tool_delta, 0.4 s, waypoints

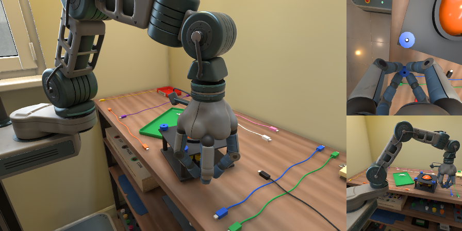R 57 272 354, 0 100 0, 100 0 -10, 18, tips 0 -18 157, 18 0 156, 0 19 157, -19 0 157. Base. Camera 345, -1 38 92, 100 3 0

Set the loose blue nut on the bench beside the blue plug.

R492495549500500522485t500511494i485500493m498482490r519500490
